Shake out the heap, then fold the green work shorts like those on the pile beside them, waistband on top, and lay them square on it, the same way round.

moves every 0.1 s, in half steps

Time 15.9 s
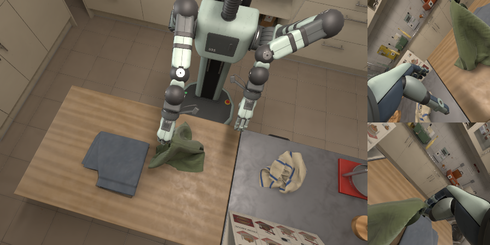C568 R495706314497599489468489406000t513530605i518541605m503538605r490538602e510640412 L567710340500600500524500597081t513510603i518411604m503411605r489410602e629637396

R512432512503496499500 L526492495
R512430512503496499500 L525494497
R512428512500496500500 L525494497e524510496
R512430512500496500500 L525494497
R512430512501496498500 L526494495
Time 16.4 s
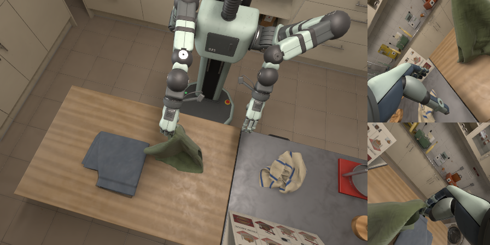C568 R499687316497599490471490405000t513530605i518541605m503538605r490538602e510636418 L574708338500600500524500597081t513510603i518411604m503411605r489410602e636639397

R510432511501496498500 L526494495
R509430512 L524494496
R511430513501496498500 L524494496
R511428513 L525492497
R509434512500496500500 L525494497
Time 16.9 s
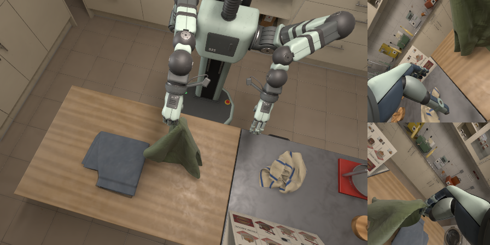C568 R502669319498600491475491404000t513530605i518541605m503538605r490538602e510634421 L582707336500600500524500597081t513510603i518411604m503411605r489410602e642641399

R506458509 L515496498
hold
hold
hold
hold
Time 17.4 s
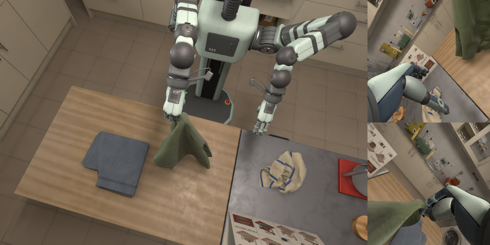C568 R503664319498600491476491403000t513530605i518541605m503538605r490538602e511634421 L584706335500600500524500597081t513510603i518411604m503411605r489410602e644642399

hold
R499496506 L499496506
R499496506 L498496508
hold
hold
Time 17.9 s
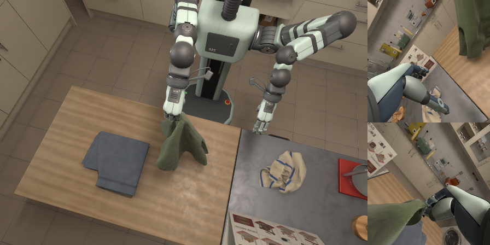C568 R503664320498600491476491403000t513530605i518541605m503538605r490538602e511634421 L584706336500600500524500597081t513510603i518411604m503411605r489410602e643642399

hold
hold
hold
hold
hold
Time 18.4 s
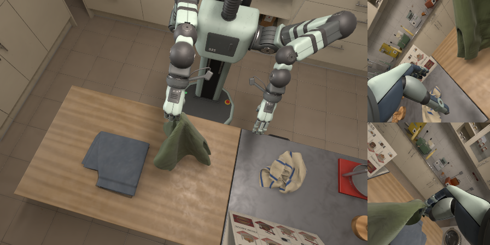C568 R503664320498600491476491403000t513530605i518541605m503538605r490538602e511634421 L584706336500600500524500597081t513510603i518411604m503411605r489410602e643642399

hold
hold
hold
hold
hold
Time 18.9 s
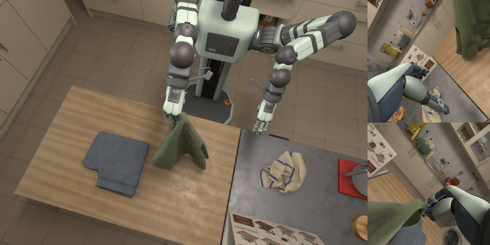C568 R503664320498600491476491403000t513530605i518541605m503538605r490538602e511634421 L584706336500600500524500597081t513510603i518411604m503411605r489410602e643642399

hold
hold
hold
hold
hold
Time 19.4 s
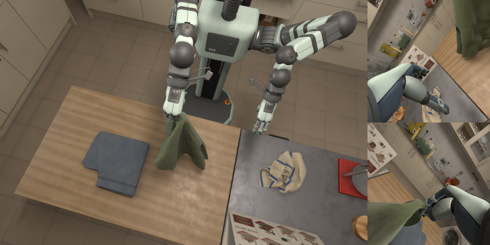C568 R503664320498600491476491403000t513530605i518541605m503538605r490538602e511634421 L584706336500600500524500597081t513510603i518411604m503411605r489410602e643642399

hold
hold
hold
hold
hold
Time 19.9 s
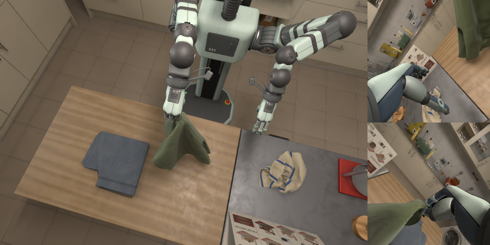C568 R503664320498600491476491403000t513530605i518541605m503538605r490538602e511634421 L584706336500600500524500597081t513510603i518411604m503411605r489410602e643642399

hold
hold
hold
hold
hold
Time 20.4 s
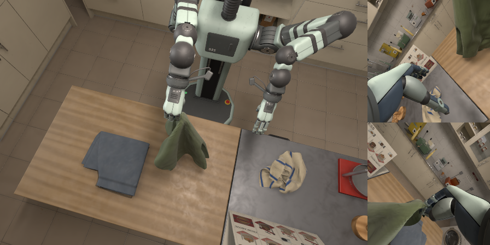C568 R503664320498600491476491403000t513530605i518541605m503538605r490538602e511634421 L584706336500600500524500597081t513510603i518411604m503411605r489410602e643642399

hold
hold
hold
hold
hold
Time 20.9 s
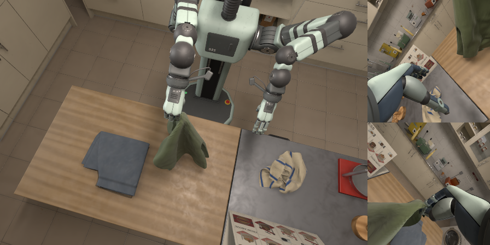C568 R503664320498600491476491403000t513530605i518541605m503538605r490538602e511634421 L584706336500600500524500597081t513510603i518411604m503411605r489410602e643642399

hold
hold
hold
hold
hold
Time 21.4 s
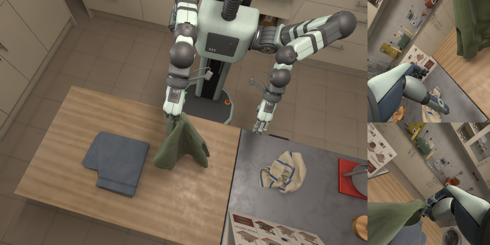C568 R503664320498600491476491403000t513530605i518541605m503538605r490538602e511634421 L584706336500600500524500597081t513510603i518411604m503411605r489410602e643642399

hold
hold
hold
hold
hold
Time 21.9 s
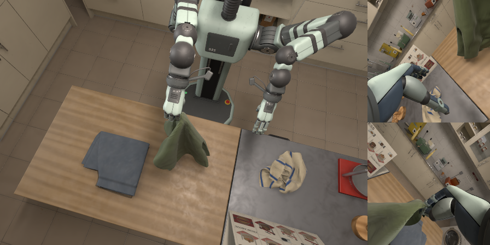C568 R503664320498600491476491403000t513530605i518541605m503538605r490538602e511634421 L584706336500600500524500597081t513510603i518411604m503411605r489410602e643642399

hold
hold
hold
hold
hold
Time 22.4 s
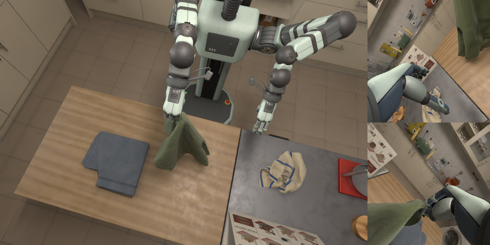C568 R503664320498600491476491403000t513530605i518541605m503538605r490538602e511634421 L584706336500600500524500597081t513510603i518411604m503411605r489410602e643642399

hold
R499494506 L499494502
R499484506e499490495 L499482502e498488496
R498468503e499474495 L498468503e498472496
R498454503e498464492 L500456504e498460496
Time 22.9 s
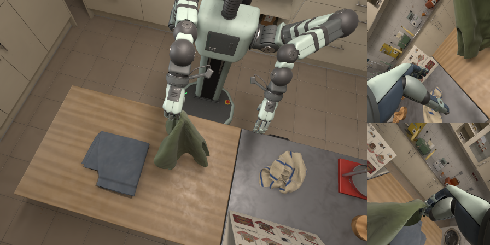C568 R503660320498600491476491403000t513530605i518541605m503538605r490538602e511631422 L583702336500600500524500597081t513510603i518411604m503411605r489410602e643639399

R500446504e498462492 L500448504e497456501
R500448504e498464492 L500450504e497456501
R498456503e497464493 L498456503e497460498
R498462503e499464495 L498462503e498462496
R498460503e499464495 L498460503e498462496
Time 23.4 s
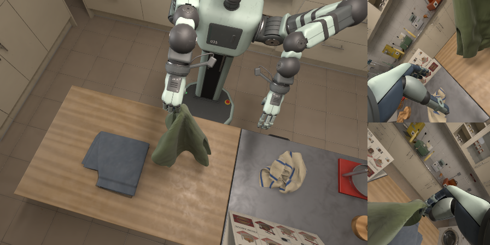C568 R503648320498600491476491403000t513530605i518541605m503538605r490538602e510620421 L584690336500600500524500597081t513510603i518411604m503411605r489410602e643627400

R500456504e499464495 L498458503e498460496
R499456506e499464495 L500460504e498460496
R499460506e499464495 L500462504e498462496
R500466504e499464495 L500466504e499464495
R498478503e498468496 L499478502e499470490
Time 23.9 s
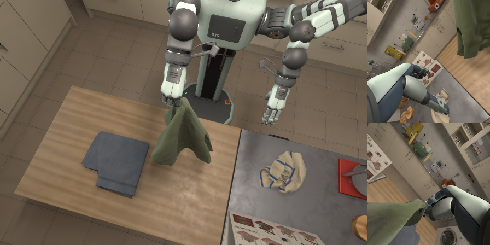C568 R503637320498600491476491403000t513530605i518541605m503538605r490538602e511609421 L584679336500600500524500597081t513510603i518411604m503411605r489410602e643616400

R498490503 L499492502
hold
hold
hold
hold
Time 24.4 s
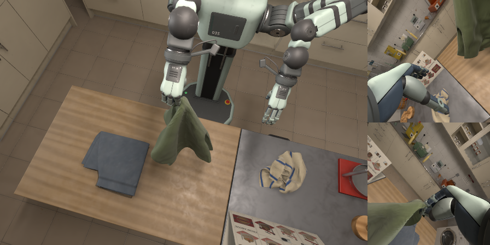C568 R503636320498600491476491403000t513530605i518541605m503538605r490538602e511606422 L584679336500600500524500597081t513510603i518411604m503411605r489410602e644614399

hold
hold
hold
hold
hold
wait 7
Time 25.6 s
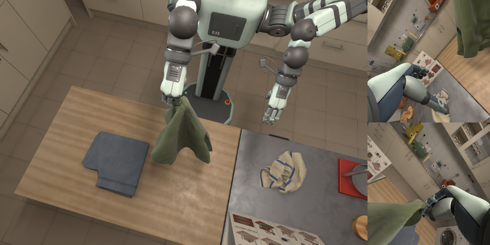C568 R503636320498600491476491403000t513530605i518541605m503538605r490538602e511606422 L584679336500600500524500597081t513510603i518411604m503411605r489410602e644614399

Re507504492
hold
R499496506501502498500e511506490
R498498508504510498500e513510487
R495500511508522498500
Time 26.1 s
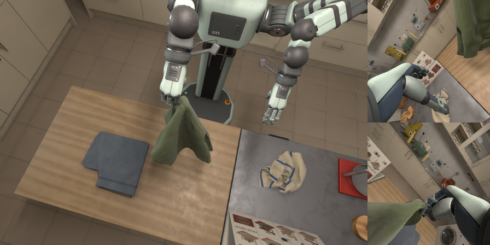C568 R502636320498600493473493404000t513530605i518541605m503538605r490538602e514607421 L584679336500600500524500597081t513510603i518411604m503411605r489410602e644614399

R494498513510528495500
R494496513510528495500
R493498515510528495500
R492500514510528495500
R492498514510528495500
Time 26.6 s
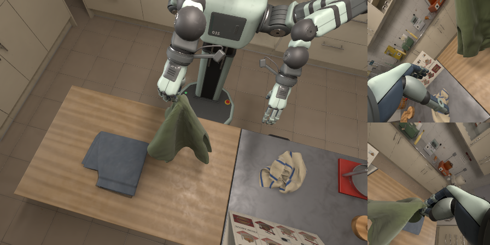C568 R501637323502600503448504415000t513530605i518541605m503538605r490538602e516610416 L584679336500600500524500597081t513510603i518411604m503411605r489410602e644614399

R493500515509528494500
R493500515509528494500
R493498515509528494500
R492498514507528492500 L497496505
R492500514507528492500 L492496505t500499500i500501500m500501500r500502500
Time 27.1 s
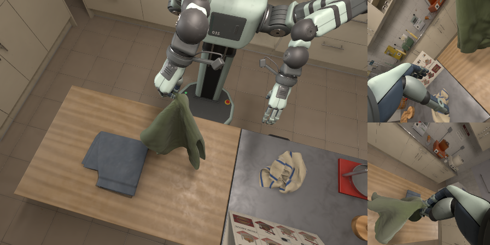C568 R500637326510599509428514432000t513530605i518541605m503538605r490538602e516615411 L584678336500600500524500597081t513510603i518411604m503411605r489410602e644614399

R491500515508528491500 L487496506500498507500t500496501i500504501m500505500r500505500
R491500515506528490500 L484496507500496516500t500492501i500508501m500508500r500508500e515516490
R492500516506530490500 L481494507500494519500t500492501i500507501m500510500r500510500e522524483
R495500516505528491500 L481494507500492519500t500494500i500505500m500505500r500505500e517522484
R492500516505528491500e480520479 L480494506499492518500t500495500i500504500m500505500r500505500
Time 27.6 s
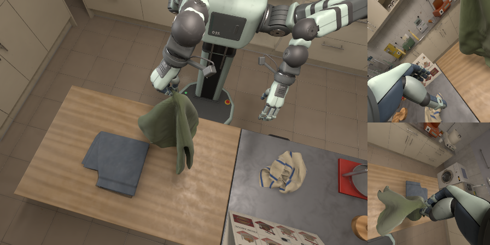C568 R499637328522597511414524456000t513531605i518542605m503538605r490538602e513620405 L579677337487599500519503598069t513501605i518420606m503420605r490420602e647618397

R490500517505528489500e478522482 L477494507497494520500t500496500i500504500m500504500r500504500
R489500519505528489500i496473483e480524483 L476492509499494521500t500496500i500502500m500502500r500503500
R491502518505528489500e482522484 L478494510500494519500t500485500i500508500m500504500
R492502516502528489500e484514488 L479494508500494519500t500499500i500501500m500501500
R492502516502528489500e486510496 L479494508499494521500
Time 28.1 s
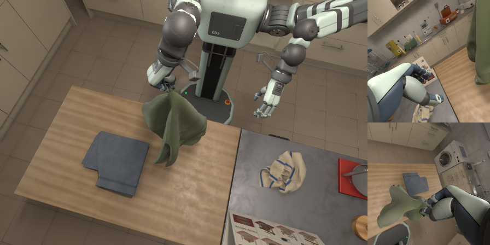C568 R497638331534594507408535481000t513531604i518541605m503538605r490538602e509624401 L573676338469595498512506599052t513491605i518427606m504425605r490424602e650620396

R493500519502528489500e487504502 L479494508499494518500
R492500521500528488500e491496504 L479494508499492518500i500499500
R492502521500528488500e492490509 L477494507500494519500
R493502519500528488500e493490512 L477494507499494521500
R491502518497528489500e497490510 L479494508497494520500
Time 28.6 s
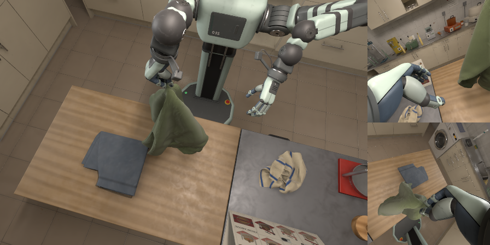C568 R496638334545589497411545506000t513531604i518542605m503538605r490538602e507621404 L566675339452588495505508600060t513497605i518424606m504424605r490424602e652623395

R491500518497528489500e498490511 L479496508499494518500
R494500517497528489500e497490510 L479496508500494519500
R495500516497528489500e497490510 L477494507500494519500
R496500514499528495500e500496504 L477494507500492519500
R497500510498528499500e502498501 L476496509499492521500
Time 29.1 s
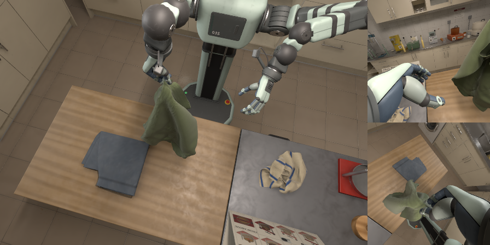C568 R495638337550585482420553529000t513531604i518542605m503538605r490538602e507617408 L560673340438578492497508600060t513497605i518424606m504424605r490424602e652624394

R499500509500528500500 L479496508497494520500
R500498507500528500500e498500499 L480496506499494518500
R501498505500528500500 L480496506500494519500
R500498507500528500500 L478494510500494519500
R500498507500528500500e499502497 L476494509499494518500
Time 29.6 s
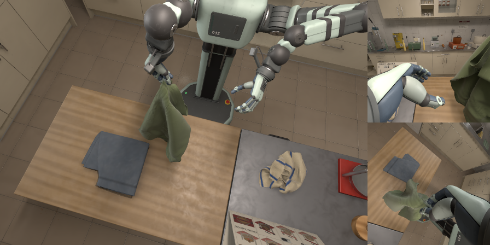C568 R495639337543585470431553549000t513531604i518542605m503538605r490538602e508616408 L554672341425565487490508599060t513497605i518424606m503424605r490424602e650625391

R499498506497528501500 L477496507499494518500
R498498508497528501500e498500499 L476496509499494521500
R500498507500528500500e495504497 L478496510499494521500
R500498507500528500500 L479496508499492518500
R499498506500528500500e496504495 L477496507499492518500
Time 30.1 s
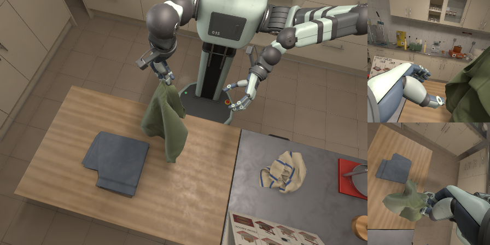C568 R495638337533585459447553566000t513532604i518542605m503538605r490538602e508615409 L547671343415550482482506598060t513497605i518424606m504424605r490424602e646624388

R500498504500528500500 L477496507500494519500
R500498507500528500500e496504495 L477496507500494519500
R503500507500528500500 L477496507499494518500e465488488
R500498507500528500500 L476496509499494518500
R500498507500528500500e498506492 L476494509499492521500
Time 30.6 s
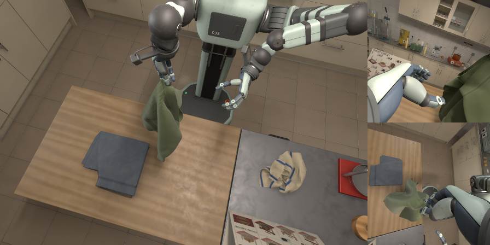C568 R495638337521585452466553578000t513532604i518542605m503538605r490538602e508616409 L541670344409534476476502597060t513497605i518424606m504424605r490424602e637621385

R501498505499526502500 L479496508499494518500
R500498504497516501500 L486496508498496511500
R501500505500506500500 L494498506500498504500
R501498505
hold
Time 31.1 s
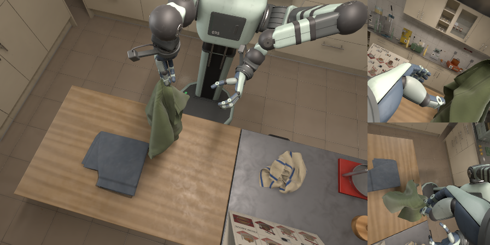C568 R495639337514585449477553582000t513532604i518542605m503538605r490538602e508616408 L537669344407526473472500596060t513497605i518424606m504424605r490424602e630620383

hold
hold
hold
hold
hold
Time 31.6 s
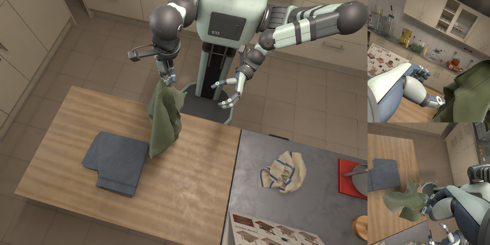C568 R495639337514585449477553582000t513532604i518542605m503538605r490538602e508616408 L538669344407526473473500596060t513497605i518424606m504424605r490424602e630620383

hold
hold
hold
hold
hold
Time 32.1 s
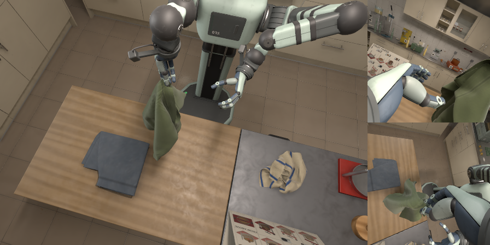C568 R495639337514585449476553582000t513532604i518542605m503538605r490538602e508616408 L538669344407526473473500596060t513497605i518424606m503424605r490424602e630620383

hold
hold
hold
hold
hold
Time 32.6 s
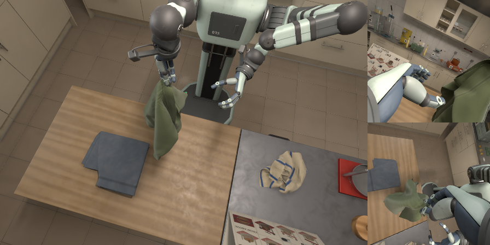C568 R495639337514585449477553582000t513532604i518542605m503538605r490538602e508616408 L538669344407526473473500596060t513497605i518424606m503424605r490424602e630620383

hold
hold
hold
hold
hold
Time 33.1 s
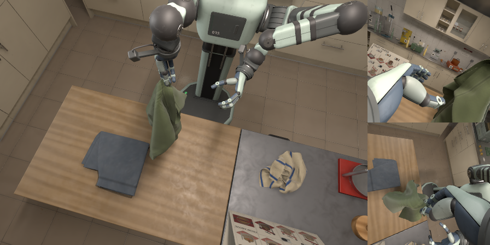C568 R495639337514585449477553582000t513532604i518542605m503538605r490538602e508616408 L538669344407526473473500596060t513497605i518424606m503424605r490424602e630620383

hold
hold
hold
hold
hold
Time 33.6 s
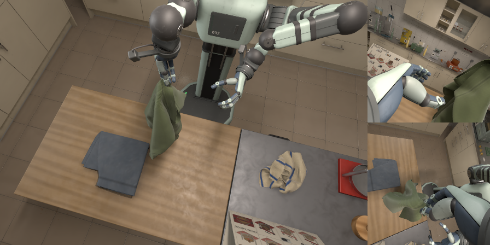C568 R495639337514585449477553582000t513532604i518542605m503538605r490538602e508616408 L538669344407526473473500596060t513497605i518424606m504424605r490424602e630620383

hold
hold
hold
hold
hold
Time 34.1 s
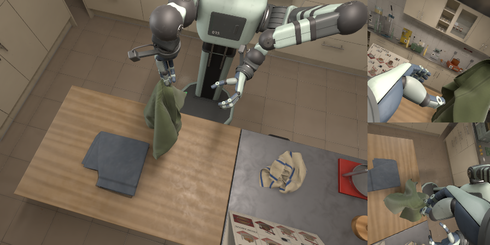C568 R495639337514585449477553582000t513532604i518542605m503538605r490538602e508616408 L538669344407526473473500596060t513497605i518424606m504424605r490424602e630620383

hold
hold
hold
hold
hold
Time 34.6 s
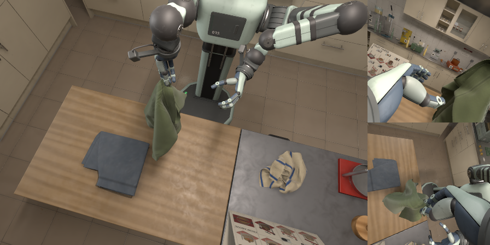C568 R495639337514585449477553582000t513532604i518542605m503538605r490538602e508616408 L538669344407526473473500596060t513497605i518424606m504424605r490424602e630620383

hold
hold
hold
hold
hold
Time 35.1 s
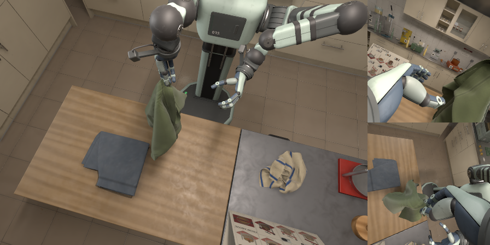C568 R495639337514585449477553582000t513532604i518542605m503538605r490538602e508616408 L538669344407526473473500596060t513497605i518424606m504424605r490424602e630620383

hold
hold
hold
hold
hold
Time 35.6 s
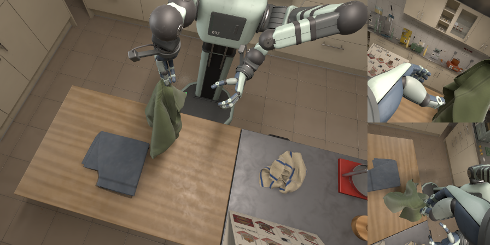C568 R495639337514585449477553582000t513532604i518542605m503538605r490538602e508616408 L538669344407526473473500596060t513497605i518424606m504424605r490424602e630620383

hold
hold
hold
hold
hold
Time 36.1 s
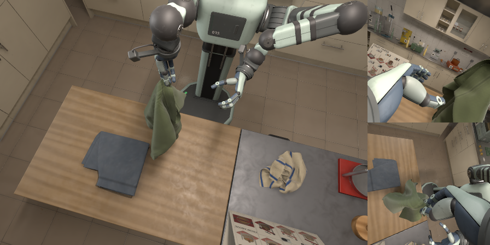C568 R495639337514585449477553582000t513532604i518542605m503538605r490538602e508616408 L538669344407526473473500596060t513497605i518424606m504424605r490424602e630620383

hold
hold
hold
hold
hold
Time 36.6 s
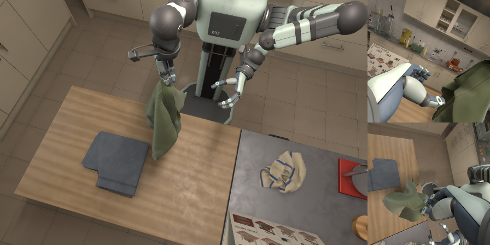C568 R495639337514585449477553582000t513532604i518542605m503538605r490538602e508616408 L538669344407526473473500596060t513497605i518424606m504424605r490424602e630620383

hold
hold
hold
hold
hold
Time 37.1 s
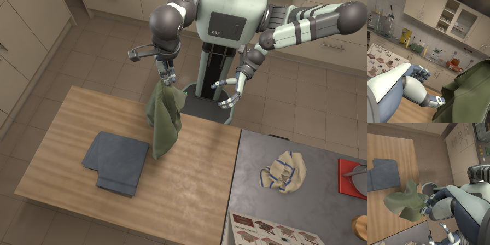C568 R495639337514585449477553582000t513532604i518542605m503538605r490538602e508616408 L538669344407526473473500596060t513497605i518424606m504424605r490424602e630620383

hold
hold
hold
hold
hold
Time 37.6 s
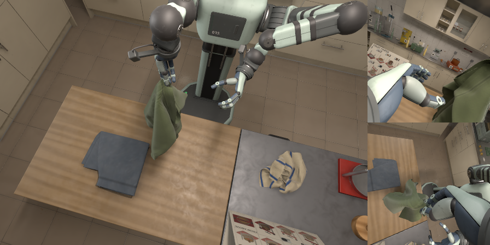C568 R495639337514585449477553582000t513532604i518542605m503538605r490538602e508616408 L538669344407526473473500596060t513497605i518424606m504424605r490424602e630620383

hold
hold
hold
hold
hold
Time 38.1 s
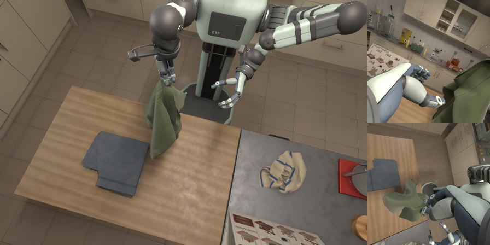C568 R495639337514585449477553582000t513532604i518542605m503538605r490538602e508616408 L538669344407526473473500596060t513497605i518424606m504424605r490424602e630620383

hold
hold
hold
hold
hold
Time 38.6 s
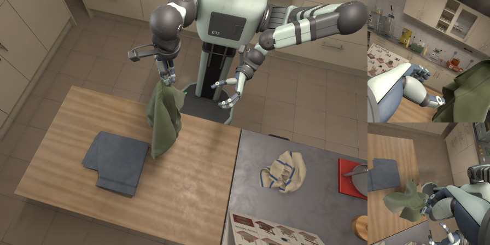C568 R495639337514585449477553582000t513532604i518542605m503538605r490538602e508616408 L538669344407526473473500596060t513497605i518424606m504424605r490424602e630620383

hold
hold
hold
hold
hold
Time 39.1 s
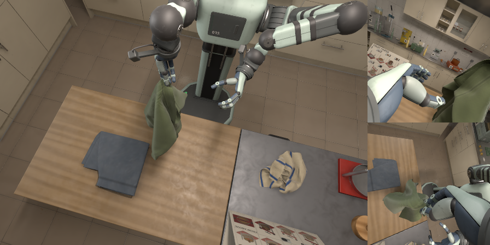C568 R495639337514585449477553582000t513532604i518542605m503538605r490538602e508616408 L538669344407526473473500596060t513497605i518424606m503424605r490424602e630620383

hold
hold
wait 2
L497498501500502500500t500501500
L492498486500510500500t500504500i500496500m500496500r500496500
L487496467502516501500t500507500i500493500m500493500r500493500
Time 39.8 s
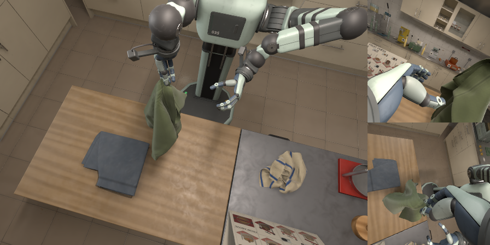C568 R494638338514585449477553582000t513532604i518542605m503538605r490538602e508616408 L536669342406526478477499597064t513499605i518422606m503422605r490422602e634623382

L488492458501520503500
L487492457498522503500
R499498506 L484492457498522503500
L482490461499522502500
L482490461499524502500
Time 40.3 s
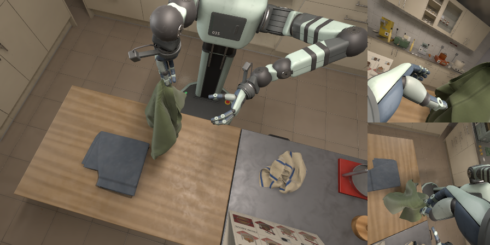C568 R495638337514585449476553582000t513532604i518542605m503538605r490538602e508616408 L532667330403524498498499600074t513504604i518417606m503418605r490417602e642636377

L482492461499522502500
L482494461499522502500
L477496465499522502500
L473498472499520502500
L469500479499516502500
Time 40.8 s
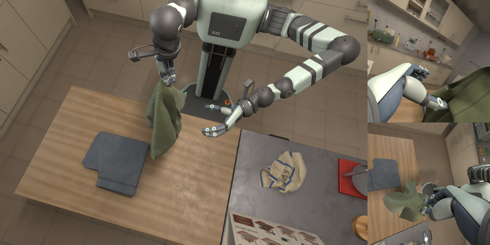C568 R495639337514585449476553582000t513532604i518542605m503538605r490538602e508616408 L525666320404522518518500598074t513504604i518417606m503418605r490417602e637641371

L463502484499516502500
L462502486499516502500
L462502486501516503500
L463504487502516501500
L464504485500516500500
